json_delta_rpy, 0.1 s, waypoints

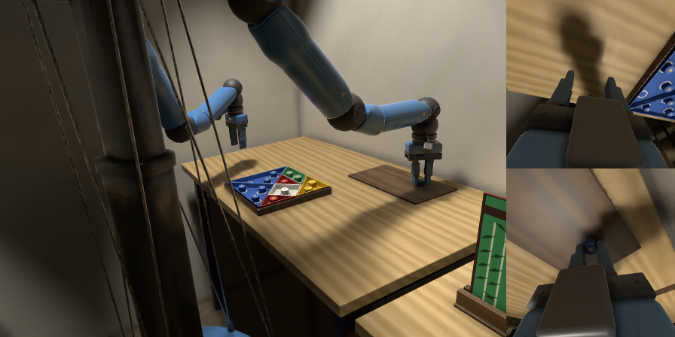R 573 -465 31, 0 0 -100, 45 -89 0, 25. L 542 219 108, 0 0 -100, -43 -90 0, 60. Base. Camera -586 -640 485, 77 55 -33, 55 -83 -9

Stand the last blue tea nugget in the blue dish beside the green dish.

{"right": {"position": {"x": -4.6, "y": 12.8, "z": 32.5}, "rotation": {"roll": 0.1, "pitch": -0.1, "yaw": -0.4}, "grip": 0.25}, "left": {"position": {"x": -0.4, "y": -0.9, "z": 0.1}}, "base": {"forward": 0.4, "left": -0.2, "turn_left": 0.0}}
